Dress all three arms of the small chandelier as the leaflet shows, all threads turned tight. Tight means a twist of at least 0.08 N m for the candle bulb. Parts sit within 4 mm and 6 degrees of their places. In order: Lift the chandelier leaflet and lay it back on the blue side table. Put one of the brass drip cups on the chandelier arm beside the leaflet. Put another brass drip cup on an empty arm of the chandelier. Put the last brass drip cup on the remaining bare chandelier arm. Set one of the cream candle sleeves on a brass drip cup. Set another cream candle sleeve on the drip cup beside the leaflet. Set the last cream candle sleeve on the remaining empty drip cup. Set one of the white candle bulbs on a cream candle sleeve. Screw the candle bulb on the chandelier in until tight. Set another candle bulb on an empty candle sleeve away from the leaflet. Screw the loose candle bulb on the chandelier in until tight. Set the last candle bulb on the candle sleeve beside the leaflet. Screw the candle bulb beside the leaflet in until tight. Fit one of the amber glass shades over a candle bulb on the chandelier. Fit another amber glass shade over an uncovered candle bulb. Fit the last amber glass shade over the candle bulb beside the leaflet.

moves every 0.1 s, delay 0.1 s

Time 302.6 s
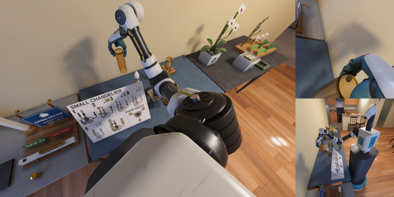C558 R460589382500600501402500520045t515516625i524575625m506576625r490543556l478541551e517596332 E456557

R536460485499498500500
R536476486499497500500
R532495488
R520510491499499500500
R507516495
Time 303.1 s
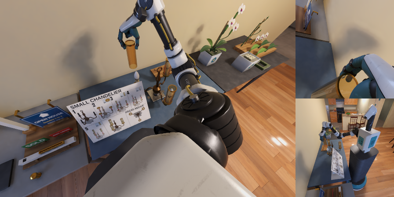C558 R480577375500600501401500517045t515516625i524575625m506576625r490543556l478541551e550583337 E456557

R499511498
hold
R499498500
hold
R501499499
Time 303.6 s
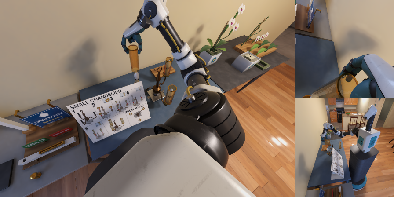C558 R480581374500600500401500516045t515516625i524575625m506576625r490543556l478541551e553583335 E456557

R501505500
R501513501
R500521500
R500526499
R500529499
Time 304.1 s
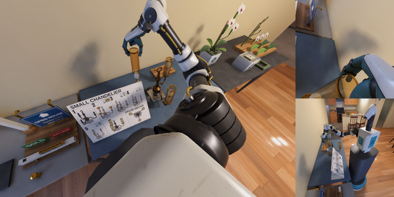C558 R481588375500600500401500516045t515516625i524575625m506576625r490543556l478541551e557585333 E456557

R500529499
R499528498
R499528498
R499528499
R499529499
